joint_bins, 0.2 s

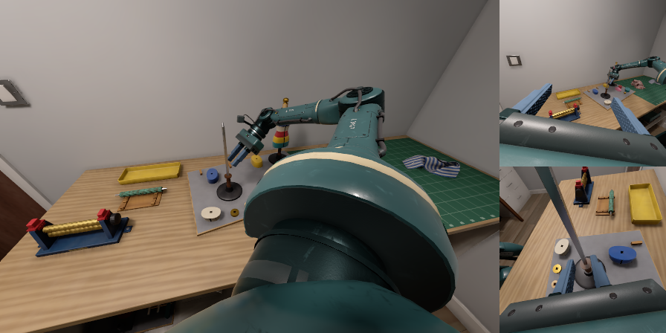R joints 36 101 -58 83 -24 67 82, 380 -499 163, 39 66 -64, 86 -50 0, 29. L joints 51 36 2 92 -67 86 -47, 496 225 431, 23 -97 -7, -96 -22 -19, 110. Torso joints 403. Base. Head -61 37. Camera 71 -76 525, 39 -70 -60, -87 -49 0

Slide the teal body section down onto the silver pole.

130 136 130 116 133 148 124 67 128 128 128 128 128 128 128 255 128 128 128 128 128 128
